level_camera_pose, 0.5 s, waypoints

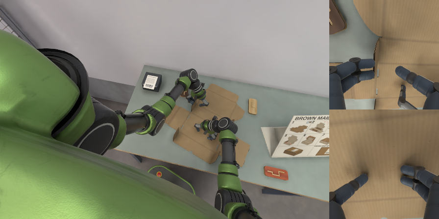R 248 915 308, 0 100 1, 84 0 -54, 60, tips 0 -39 137, 12 38 138, -12 38 138. L 207 849 484, 9 100 -5, 84 -10 -53, 35, tips 0 29 130, 12 -24 128, -12 -24 128. Base. Camera 926, 0 89 46, 100 0 0
R562729327500600501584500446060t500500500i500500500m500500500 L552712371509600495584490447035t500500500i500500500m500500500 B500500500

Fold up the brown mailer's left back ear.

R562732326500600500585500447066t500495502i500499501m500500501 L566722362509599495584490446039t500501500i500496504m500496504
